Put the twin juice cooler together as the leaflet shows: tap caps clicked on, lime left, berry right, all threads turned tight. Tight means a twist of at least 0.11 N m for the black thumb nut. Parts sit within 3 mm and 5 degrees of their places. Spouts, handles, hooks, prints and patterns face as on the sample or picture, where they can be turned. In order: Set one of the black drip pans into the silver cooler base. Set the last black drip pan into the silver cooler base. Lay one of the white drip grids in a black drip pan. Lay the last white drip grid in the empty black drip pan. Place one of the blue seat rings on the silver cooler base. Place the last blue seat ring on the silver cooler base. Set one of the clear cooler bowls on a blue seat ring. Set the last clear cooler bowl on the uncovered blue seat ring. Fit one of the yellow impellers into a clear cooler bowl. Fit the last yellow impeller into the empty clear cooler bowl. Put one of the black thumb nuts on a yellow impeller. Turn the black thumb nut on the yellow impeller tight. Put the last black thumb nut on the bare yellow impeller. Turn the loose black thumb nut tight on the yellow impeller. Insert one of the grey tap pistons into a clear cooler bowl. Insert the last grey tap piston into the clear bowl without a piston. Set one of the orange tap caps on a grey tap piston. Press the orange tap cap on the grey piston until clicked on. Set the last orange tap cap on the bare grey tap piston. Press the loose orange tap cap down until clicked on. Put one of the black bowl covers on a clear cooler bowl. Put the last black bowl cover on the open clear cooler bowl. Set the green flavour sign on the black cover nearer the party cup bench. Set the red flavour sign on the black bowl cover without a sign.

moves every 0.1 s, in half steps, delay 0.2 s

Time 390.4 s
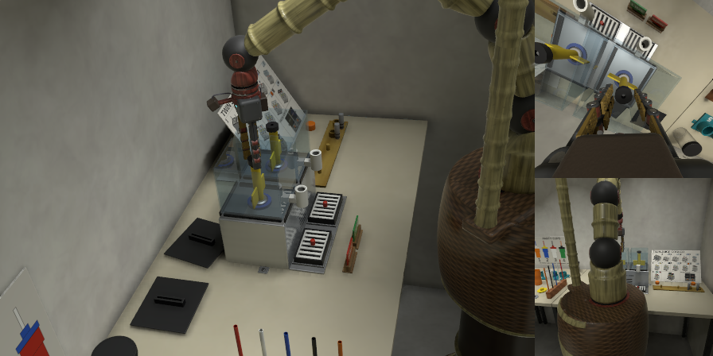C536 R468722570500600500534500406043e561602556

R504496501500392500500
R504496501499392502500
R504496499499392502500
R504496499500392500500
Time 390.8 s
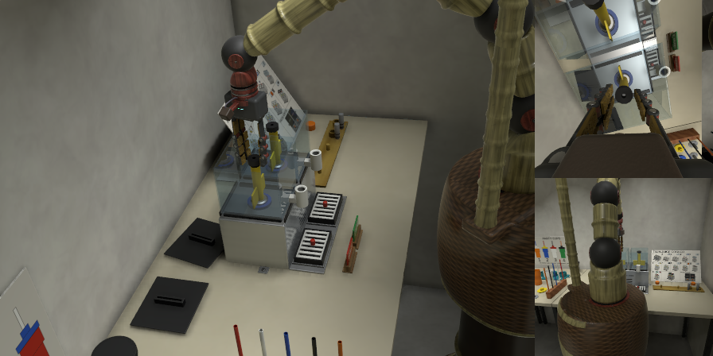C536 R468722570500600500592500460043e561602556

R503496499502392501500
R503496499502392501500
R504496499500392500500
R504496501500392500500
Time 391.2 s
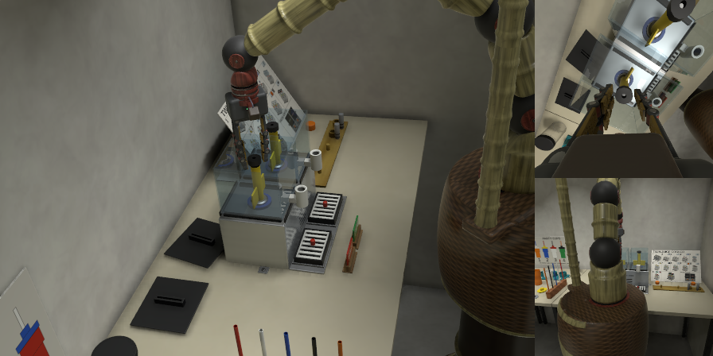C536 R468722570499600500592500540043e561602556

R502496501500394500500
R503496499500394500500
R503496499500392500500
R504498499500392500500
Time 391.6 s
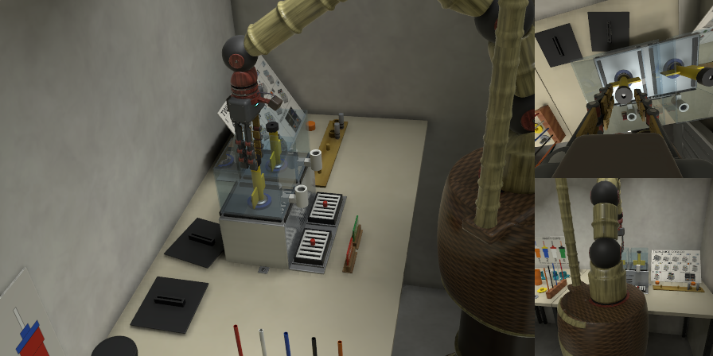C536 R468721571500600500534500594043e561602556

R504496499499392502500
R504496499499392502500
R503496499502392501500
R503496499502392501500
